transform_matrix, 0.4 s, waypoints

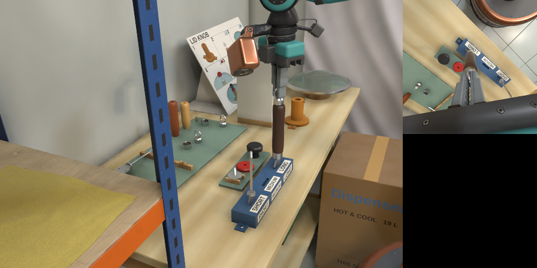R 469 185 230, 0 0 -100, -94 33 0, 4. Camera -19 897 545, 66 -61 -44, -70 -71 -6
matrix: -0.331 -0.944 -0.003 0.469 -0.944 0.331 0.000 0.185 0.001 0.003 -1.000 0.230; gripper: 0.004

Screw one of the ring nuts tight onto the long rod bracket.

matrix: -0.991 -0.131 -0.002 0.469 -0.131 0.991 0.003 0.185 0.002 0.003 -1.000 0.230; gripper: 0.000
